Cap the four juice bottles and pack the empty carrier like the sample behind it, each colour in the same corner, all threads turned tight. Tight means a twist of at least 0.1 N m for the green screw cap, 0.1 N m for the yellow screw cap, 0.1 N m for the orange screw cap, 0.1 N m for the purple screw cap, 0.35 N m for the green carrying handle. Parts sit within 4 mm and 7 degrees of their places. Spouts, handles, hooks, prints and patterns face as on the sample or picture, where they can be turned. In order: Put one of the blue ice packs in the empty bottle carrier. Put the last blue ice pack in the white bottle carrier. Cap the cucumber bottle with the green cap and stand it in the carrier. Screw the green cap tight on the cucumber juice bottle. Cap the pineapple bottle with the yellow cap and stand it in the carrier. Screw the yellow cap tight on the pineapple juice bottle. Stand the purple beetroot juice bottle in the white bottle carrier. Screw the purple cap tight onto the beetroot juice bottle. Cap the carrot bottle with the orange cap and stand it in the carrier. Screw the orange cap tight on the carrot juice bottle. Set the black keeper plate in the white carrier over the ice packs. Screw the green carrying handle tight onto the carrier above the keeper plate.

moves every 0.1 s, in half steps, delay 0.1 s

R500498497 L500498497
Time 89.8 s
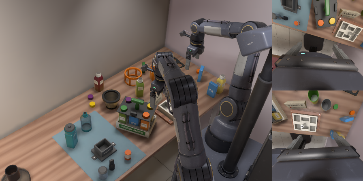C543 R588765594500600500557500582110e632677535 L539759516500600500557500582110e546675442

R500492497 L500494497
R500478497e500482500 L500480497e500482500
R500462497e500464500 L502462496e500464500
R500456497e500458500 L502456496e500456500
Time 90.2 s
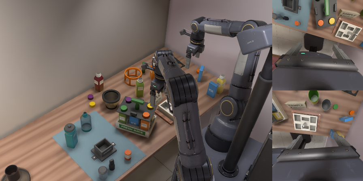C543 R588762594500600500557500582110e632676535 L538756516500600500557500582110e546674442

R502458496e498460501 L500460497e498460501
R500466497e498464501 L500468497e500464503
R500484497e498480504 L500484497e500480503
hold
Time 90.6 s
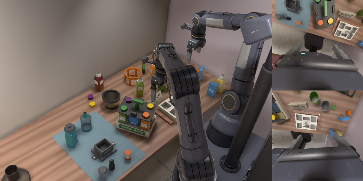C543 R588754594500600500557500582110e632667535 L539748516500600500557500582110e546665442

hold
hold
hold
R511508501500492500462 L488504489
R524522504500484500500 L474512480
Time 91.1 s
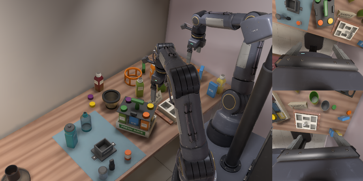C543 R588755594500600500557500582110e632666535 L539748516500600500557500582110e546664442

R542540507500470500500 L455524467
R559558512500452500500 L438534455
R571572514501436502500 L422542445
R581582517503424500500 L411548439
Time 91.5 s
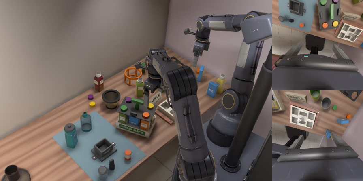C543 R597763596500600499537501593093e633667537 L529753510500600500557500582110e542664438

R586584517502416499500 L408550435
R585586518500414500500 L410550437
R580586519500418500500 L410550437
R575586516502422499500 L408550438
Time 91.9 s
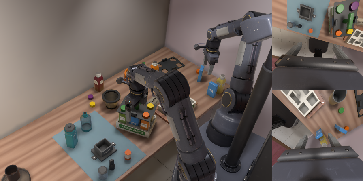C543 R615782600500600499477501597072e634672545 L509764497500600500557500582110e535666434

R561582512502436499500 L407550437
R543568509503454500500 L410550437
R524546504501476502500 L411548439
R513528500500492500500 L410548437
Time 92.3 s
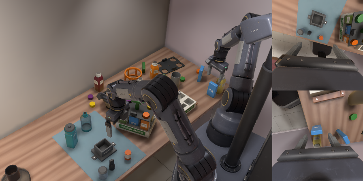C543 R628800603500600500435500576072e638680555 L489776484500600500557500582110e525670433

R503512497 L422542445
R500504497 L436536454
L459522469
L478512482
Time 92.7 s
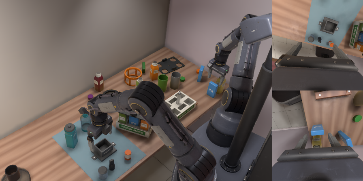C543 R630805604500600500433500574072e639683558 L472785472500600500557500582110e516676432

L489504493
hold
hold
hold
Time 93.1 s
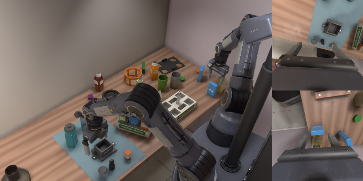C543 R630805604500600500433500574072e639683558 L468787470500600500557500582110e514678431

hold
hold
R502496496 L502498496
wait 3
R499514496500498500500
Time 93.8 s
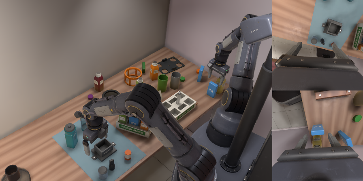C543 R630804603500600500433500574072e639683558 L468787470500600500557500582110e514677431

R496530493
R496538493500498500500
R498540494
R500536497
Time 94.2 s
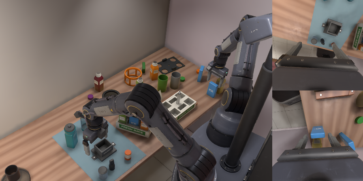C543 R629810603500600500432500573072e638686561 L468787470500600500557500582110e514677431

R500530497
R500520497
R502510499
hold
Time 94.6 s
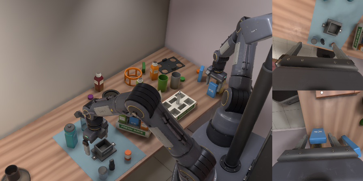C543 R629817602500600500432500573072e638690565 L468787470500600500557500582110e514677431

hold
R500498497
hold
R500498497500500500478
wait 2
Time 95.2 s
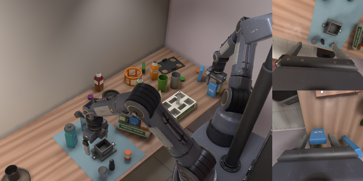C543 R629818602500600500432500573071e638691565 L468787470500600500557500582110e514677431

hold
hold
hold
R500496497503500500496
R500484497
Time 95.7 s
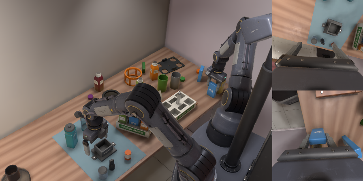C543 R629818602500600500432500573054e638691565 L468787470500600500557500582110e514677431

R502468499500500500500
R502442499
R500414497500506500500
R491390489500528500500
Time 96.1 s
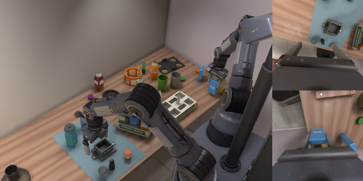C543 R629808602500600500432500573054e638686561 L469787470500600500557500582110e514677431

R475382479500550500500
R453396461500564500500
R430414443500574500500
R413446429498578501500
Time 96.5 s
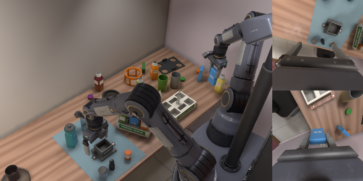C543 R621785597500600501466499594054e636672545 L468787470500600500557500582110e514677431

R403474419498580501500
R401492420500580500500 L502498499
R404500424500578500500
R405514422498574501500
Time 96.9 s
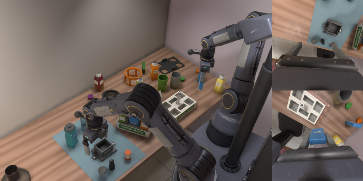C543 R600780580501600501525499597054e634667535 L468787470500600500557500582110e514677431

R407528424500570503500
R424548438500562503500
R451558460498546501500
R477550478498526501500
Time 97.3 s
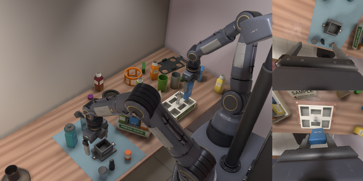C543 R582788566500600500567500575054e626668539 L468787470500600500557500582110e514677431

R492534491500510500500
R502516499
R502506499
hold
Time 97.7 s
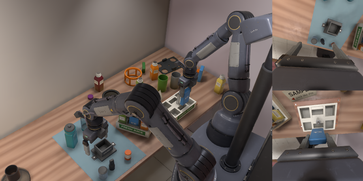C543 R580795564500600500572500569054e619671545 L469787470500600500557500582110e514677431

hold
R499510506
R499522511
R500532513
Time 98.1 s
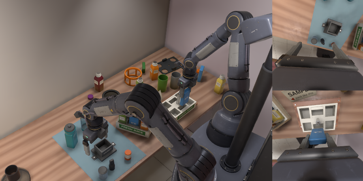C543 R580797565500600500572500569054e618671545 L469787470500600500557500582110e514677431

R500532510e482522528
R499528506
R500522500
R500522497
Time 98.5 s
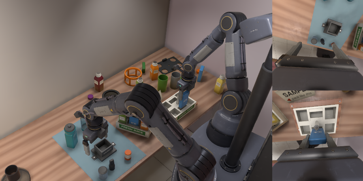C543 R579804567500600500572500569054e614676551 L468787470500600500557500582110e514677431

R502522499
R502526499
R502530499
R502530499
